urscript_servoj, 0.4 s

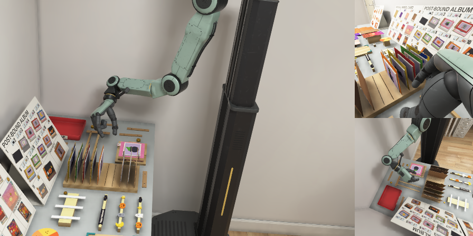R joints 32 10 68 52 -97 -61, 452 -21 128, -34 53 -78, 78 62 8, 29, tips 20 22 149, 20 88 150, 8 52 89, -14 48 80. Torso joints 822. Base. Camera 326 1595 1071, -10 -88 -46, -99 5 12
servoj([0.5641, 0.1690, 1.1879, 0.9059, -1.7005, -1.0630])
rq_move(191)
set_thumb([0.020, 0.022, 0.149])
set_index([0.020, 0.088, 0.150])
set_middle([0.008, 0.052, 0.089])
set_ring([-0.014, 0.048, 0.080])
set_torso([0.822])
set_base([0.000, 0.000, 0.0000])

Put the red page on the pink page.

servoj([0.5761, 0.1738, 1.0834, 1.0446, -1.5838, -0.8949])
rq_move(239)
set_thumb([0.020, 0.038, 0.149])
set_index([0.021, 0.074, 0.150])
set_middle([0.008, 0.052, 0.090])
set_base([0.000, 0.000, 0.0003])
